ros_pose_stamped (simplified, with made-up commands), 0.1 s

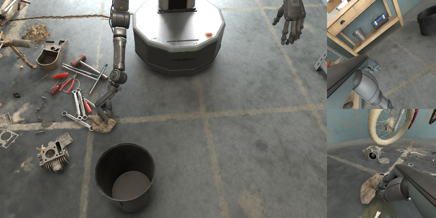R 565 -462 23, 59 10 -80, 24 -97 6, 0, tips 20 50 149, 28 62 150, 8 58 150, -12 52 66, -26 50 60. L 447 408 472, 0 0 -100, -100 0 0, 114, tips 18 13 147, 25 -124 148, 5 -125 149, -15 -125 145, -33 -123 122. Camera 1343 -205 1208, -57 5 -82, 8 100 0
right_pose: {position: {x: 0.5645, y: -0.4616, z: 0.0231}, orientation: {x: -0.942, y: -0.124, z: -0.313, w: 0.010}}
right_gripper: {position: 0.0000}
right_thumb: {thumb_x: 0.0202, thumb_y: 0.0496, thumb_z: 0.1489}
right_index: {index_x: 0.0282, index_y: 0.0619, index_z: 0.1502}
right_middle: {middle_x: 0.0082, middle_y: 0.0585, middle_z: 0.1498}
right_ring: {ring_x: -0.0120, ring_y: 0.0519, ring_z: 0.0663}
right_little: {little_x: -0.0263, little_y: 0.0497, little_z: 0.0603}
left_pose: {position: {x: 0.4473, y: 0.4082, z: 0.4721}, orientation: {x: 0.707, y: -0.707, z: 0.000, w: 0.001}}
left_gripper: {position: 0.1142}
left_thumb: {thumb_x: 0.0179, thumb_y: 0.0126, thumb_z: 0.1470}
left_index: {index_x: 0.0251, index_y: -0.1241, index_z: 0.1484}
left_middle: {middle_x: 0.0048, middle_y: -0.1245, middle_z: 0.1491}
left_ring: {ring_x: -0.0149, ring_y: -0.1253, ring_z: 0.1446}
left_little: {little_x: -0.0334, little_y: -0.1230, little_z: 0.1224}

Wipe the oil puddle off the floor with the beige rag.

right_pose: {position: {x: 0.5286, y: -0.4555, z: 0.0198}, orientation: {x: -0.942, y: -0.123, z: -0.311, w: 0.011}}
right_gripper: {position: 0.0004}
right_thumb: {thumb_x: 0.0234, thumb_y: 0.0896, thumb_z: 0.1279}
right_index: {index_x: 0.0215, index_y: 0.0384, index_z: 0.1397}
right_middle: {middle_x: 0.0055, middle_y: 0.0403, middle_z: 0.1382}
right_ring: {ring_x: -0.0121, ring_y: 0.0520, ring_z: 0.0662}
right_little: {little_x: -0.0258, little_y: 0.0497, little_z: 0.0604}
left_pose: {position: {x: 0.4474, y: 0.4080, z: 0.4722}, orientation: {x: 0.707, y: -0.707, z: 0.000, w: 0.000}}
